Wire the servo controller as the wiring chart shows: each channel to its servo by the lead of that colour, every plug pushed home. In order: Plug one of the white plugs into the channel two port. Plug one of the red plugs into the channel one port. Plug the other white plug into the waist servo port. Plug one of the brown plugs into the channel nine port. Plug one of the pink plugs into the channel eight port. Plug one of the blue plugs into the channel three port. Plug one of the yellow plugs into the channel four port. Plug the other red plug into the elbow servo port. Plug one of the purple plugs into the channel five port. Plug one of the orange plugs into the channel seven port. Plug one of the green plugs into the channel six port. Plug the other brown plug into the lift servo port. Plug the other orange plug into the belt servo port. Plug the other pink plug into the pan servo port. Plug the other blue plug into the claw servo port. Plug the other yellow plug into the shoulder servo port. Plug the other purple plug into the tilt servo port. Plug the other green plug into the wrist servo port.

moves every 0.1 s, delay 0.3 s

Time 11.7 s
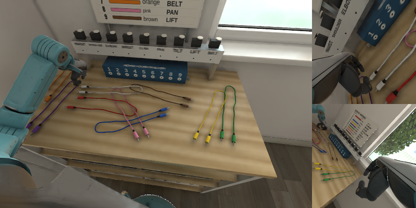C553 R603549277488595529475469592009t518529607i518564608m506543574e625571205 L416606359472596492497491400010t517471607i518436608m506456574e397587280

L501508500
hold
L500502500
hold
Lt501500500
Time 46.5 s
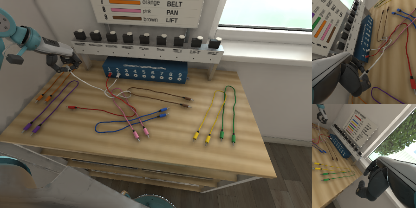C553 R603550277488595529475469592009t518529607i518564608m506543574e625572205 L416581354482598509416489446000t518465606i519444607m507455563e385569283

L497504526497528502500
L498504527498525502500
L500505529499521502500
L502507530500514502500
L504508530500507502500
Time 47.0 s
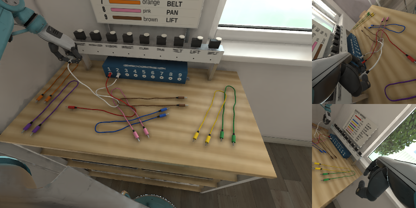C553 R603550277489595529475469592009t518529607i518564608m506543574e625572205 L414582367485598511401485498000t517464606i521444608m507455563e394558301

L503507524
L502505517
L501503510501500501500
Lt503491496i500511493
Lt502495498i499507495
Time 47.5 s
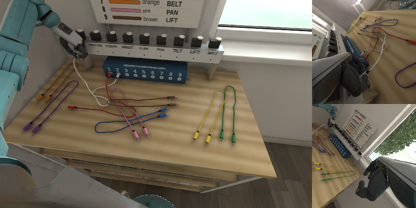C553 R603550277489595529475469592009t518529607i518564608m506543574e625571204 L415586380485598512402483512000t517464606i521444608m507455563e409550314

Lt502496498
hold
Li501506496
hold
hold
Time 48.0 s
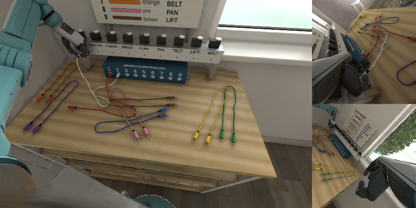C553 R603550277488595529475469592009t518529607i518564608m506543574e625572205 L416586381484598512402483512001t519465606i519444608m507455563e410550315

hold
hold
L501499501
L502498502
L503499503
